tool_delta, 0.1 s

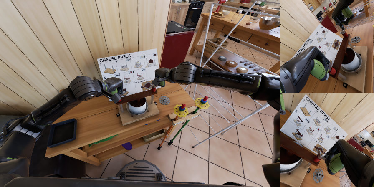R 99 398 418, -6 98 20, -34 -21 92, 0, tips 21 44 80, 17 49 125, 6 43 75, -10 40 66, -22 39 59. L -103 402 347, 10 98 19, -42 22 -88, 0, tips 21 -44 81, 17 -49 125, 6 -44 75, -10 -40 66, -22 -39 60. Base. Head 2 49. Camera 602, 0 76 66, 100 0 0

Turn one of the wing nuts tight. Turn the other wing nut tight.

R506484497500500500500t500500500i499503500m500500500r500500501l500500500 L505517496500500500501t500500500i499499500m500500500r500500500l500500501 B500500500 E499500
